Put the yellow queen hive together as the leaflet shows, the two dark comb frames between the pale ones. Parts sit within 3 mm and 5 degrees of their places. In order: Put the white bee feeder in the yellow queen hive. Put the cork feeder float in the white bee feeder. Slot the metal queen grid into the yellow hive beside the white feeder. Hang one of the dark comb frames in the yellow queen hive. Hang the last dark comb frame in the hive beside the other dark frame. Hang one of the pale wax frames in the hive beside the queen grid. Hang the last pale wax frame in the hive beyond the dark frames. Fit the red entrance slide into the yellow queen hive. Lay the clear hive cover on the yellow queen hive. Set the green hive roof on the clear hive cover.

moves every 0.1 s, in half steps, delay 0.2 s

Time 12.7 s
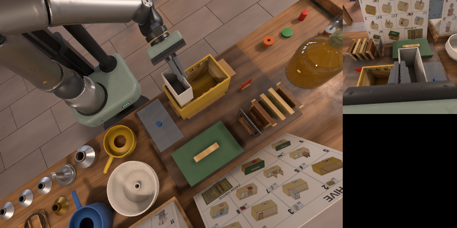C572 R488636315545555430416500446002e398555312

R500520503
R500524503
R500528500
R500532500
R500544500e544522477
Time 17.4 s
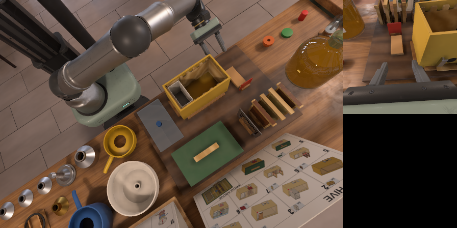C572 R519677359545557431416500446055e457599329

R525488474498512499500
R533488468498514499500
R531498471500512500500
R522508474500510500503
R513512482
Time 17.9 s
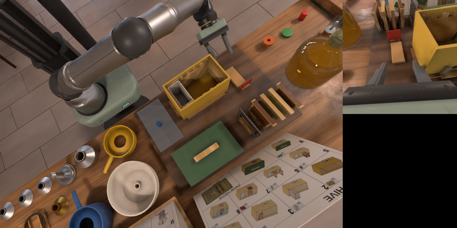C572 R526674353538557427411500454058e459601329

R506510490
R503506497
hold
hold
hold
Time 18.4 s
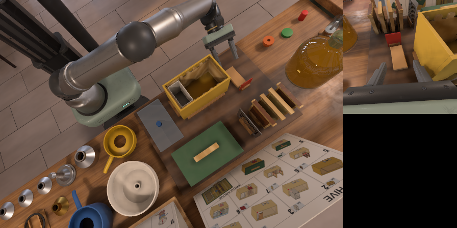C572 R528676350535557426410500457061e460603328

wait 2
R504514493500500500497
R505530486500500500495
R506534484
R505530486e511522491
R505526488
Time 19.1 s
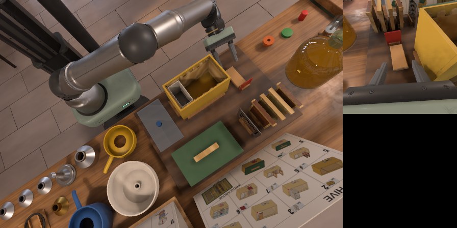C572 R529681348535557426410500457056e461605327

R505518491
R503508497
hold
hold
R499500502500500500474
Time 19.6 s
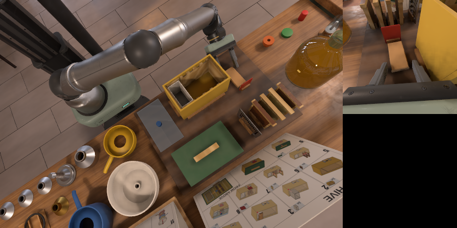C572 R530686346535557426410500457056e462608326

hold
hold
hold
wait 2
R500482500
R500462500
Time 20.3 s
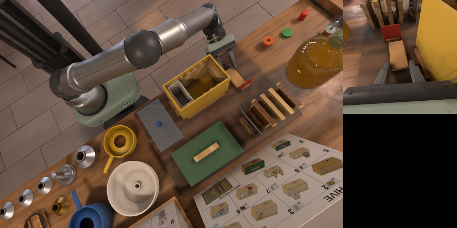C572 R530686346535557426410500457042e462608326

R500438500
R501422498
R498408499
R495402496
R488402492506500502500
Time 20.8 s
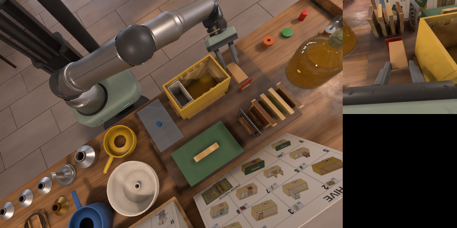C572 R530670346536557426410500457042e457598325

R476408484510498506500e459444464
R462418474518498510500
R450432466523498513500
R440450463526496515500
R434468460528496517500
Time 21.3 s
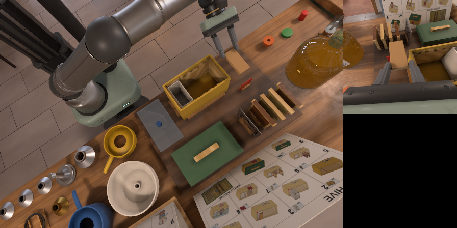C572 R523645341533566433410500456042e443581314

R434480457529496518500e427460428
R432488459532496518500e427470428
R434492460532496518500e426474432
R432490462529494518500e428482437
R432490459529496518500e431490434
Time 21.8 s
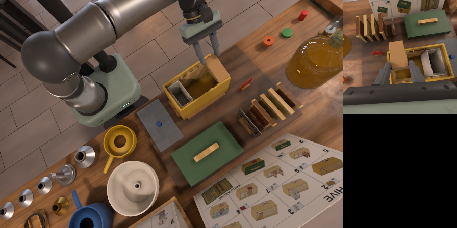C572 R505638330524586456413499451042e422570295

R434492460529496518500e435500432
R440494463528496517500e443510434
R445498465525496514500e452518436
R454508473521498513500
R465516480516498512500
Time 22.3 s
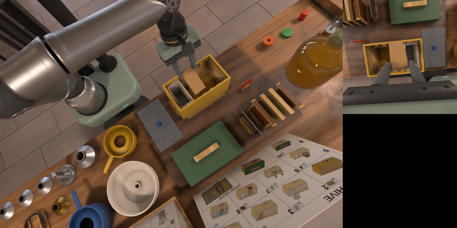C572 R487635320511598481415500447042e405570277

R481518488510498506500
R492518493
R497510500
hold
hold
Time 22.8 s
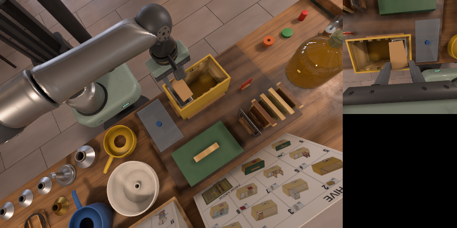C572 R480639316505600492416500445042e402573271

hold
R501502498497502503500
R500504497496506505500
R500504500496506505500
R500502500496506505500
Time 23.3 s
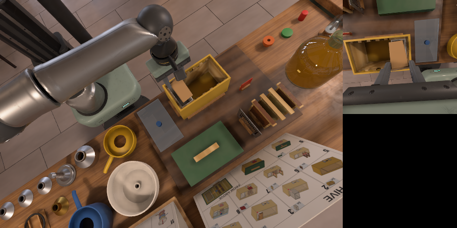C572 R480640315503599490415498447042e403573272

R500502500496506507500
R498504499498504506500
R498512499497502503500
R498522499
R502526501
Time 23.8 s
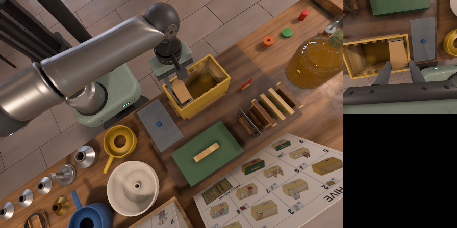C572 R480641315498599487413492451042e405572274

R502528501
R500536500
R500544500e511514488
R500544500e513514488
R500540500e512510492
